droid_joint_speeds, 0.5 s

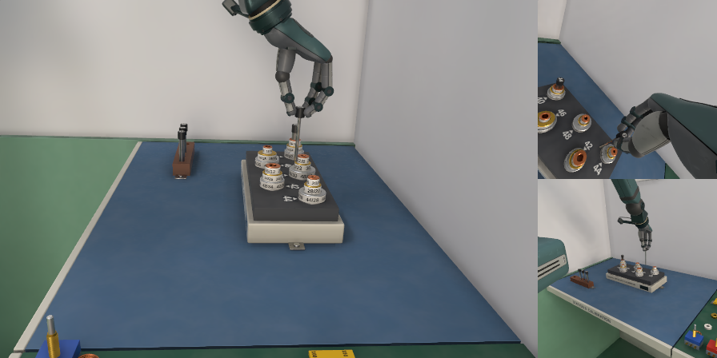R joints 14 51 91 1 0, 693 -144 198, 0 1 -100, 97 -25 -1, 9, tips 15 32 125, 24 56 125, 6 57 126. Torso joints 797. Camera 284 -807 356, 45 83 -34, 89 -46 5

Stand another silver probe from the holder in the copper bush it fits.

[0.10, 0.07, -0.13, 0.05, 0.00, 1.00, 0.000, 0.000, 0.000, 0.000, 0.000, 0.000, 0.000, 0.000, 0.000, 0.000]
